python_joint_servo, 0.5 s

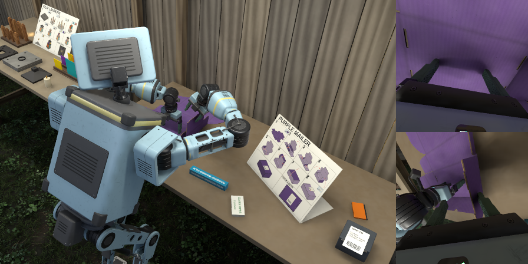R joints 121 37 -88 98 105 -67 62, 531 -74 169, 2 48 -88, -6 -87 -48, 70. L joints 111 19 -96 86 82 -81 66, 536 65 15, 1 0 -100, -2 -100 0, 103. Torso joints 371. Base. Camera -785 -965 1324, 66 42 -62, 57 -82 4
right.servo_j([2.120, 0.646, -1.532, 1.713, 1.840, -1.176, 1.089])
right.gripper.move(0.070)
left.servo_j([1.946, 0.335, -1.671, 1.495, 1.435, -1.411, 1.154])
left.gripper.move(0.103)
torso.move(0.371)
base.move(0.000, 0.000, 0.000)

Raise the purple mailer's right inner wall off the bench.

right.servo_j([2.208, 0.728, -1.591, 1.706, 1.837, -1.350, 1.029])
left.servo_j([1.929, 0.334, -1.684, 1.486, 1.423, -1.396, 1.144])
left.gripper.move(0.104)
